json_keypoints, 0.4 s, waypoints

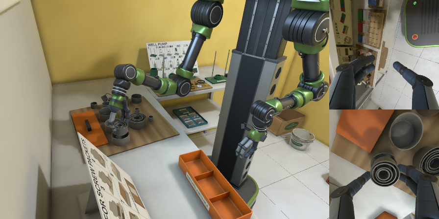R 603 -249 902, 0 -1 -100, -92 -38 0, 57, tips 0 -37 145, 12 37 147, -12 38 147. L 218 183 778, 44 -12 -89, -86 22 -45, 40, tips 0 29 145, 12 -28 147, -12 -28 147. Base. Camera 1026 439 1450, -62 -60 -51, -71 70 4
{"right": {"points": [603.6, -248.4, 1022.4, 639.0, -234.5, 902.2, 567.9, -264.0, 902.5], "thumb": [0.0, -36.5, 144.9], "index": [11.5, 37.0, 146.5], "middle": [-11.5, 38.0, 146.7]}, "left": {"points": [165.4, 197.2, 885.4, 192.6, 190.1, 765.0, 243.9, 176.8, 792.0], "thumb": [0.0, 28.7, 145.4], "index": [11.5, -27.9, 146.8], "middle": [-11.5, -27.9, 146.8]}, "base": [0.0, 0.0, 0.000]}

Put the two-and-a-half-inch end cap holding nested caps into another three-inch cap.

{"right": {"points": [603.4, -248.8, 992.1, 632.5, -237.0, 872.2, 575.2, -260.8, 872.1], "thumb": [0.0, -9.0, 137.4], "index": [11.5, 14.0, 141.5], "middle": [-11.5, 15.0, 141.7]}, "left": {"points": [165.0, 197.4, 885.3, 192.4, 190.1, 765.0, 243.6, 176.9, 792.1], "thumb": [0.0, 28.9, 145.4], "index": [11.5, -27.6, 146.9], "middle": [-11.5, -27.6, 146.9]}, "base": [0.1, -0.1, 0.000]}
